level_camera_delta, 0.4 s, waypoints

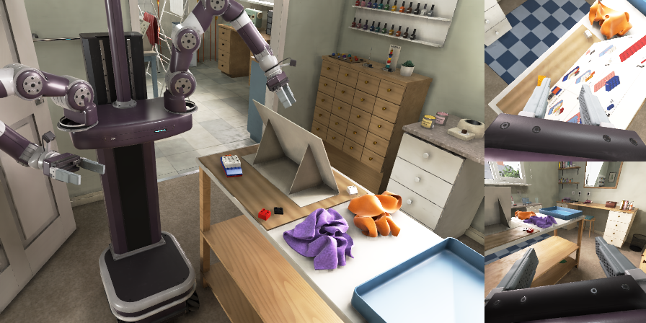R -425 558 879, 94 7 -32, -30 -21 -93, 94. L 217 470 1348, 54 80 -27, -43 -1 -90, 48. Base. Camera 1549, 3 49 87, 100 -5 0

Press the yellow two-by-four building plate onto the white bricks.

R501500500500500500500 L562630536510492520500 B500500500
